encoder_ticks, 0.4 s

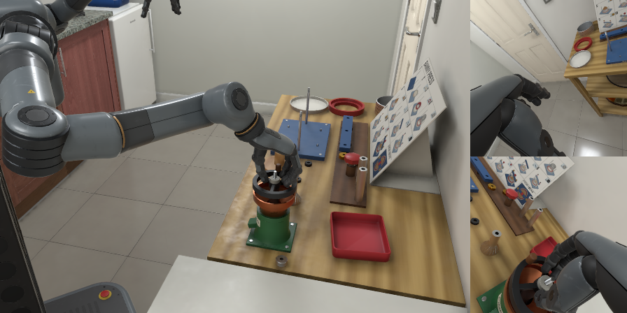R joints -22 77 7 119 47 -54 48, 493 -480 170, 1 1 -100, 95 -30 1, 26, tips 17 25 124, 25 68 125, 6 67 125, -14 67 121. L joints 25 64 1 129 60 -98 40, 525 302 375, 0 0 -100, -100 0 0, 96, tips 17 13 122, 29 -106 123, 6 -107 125, -18 -107 121. Torso joints 753. Camera 27 -1182 705, 40 77 -50, 88 -47 -1
1800,2928,2123,3399,2580,1430,2597,26,17,25,124,25,68,125,6,67,125,-14,67,121,2334,2774,2064,3516,2728,928,2509,96,17,13,122,29,-106,123,6,-107,125,-18,-107,121,753

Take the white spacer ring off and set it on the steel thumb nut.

1797,2926,2126,3400,2579,1431,2596,2,17,31,124,25,60,125,6,58,125,-13,57,121,2334,2774,2064,3515,2729,928,2508,96,17,13,122,29,-106,123,6,-107,125,-18,-107,121,754
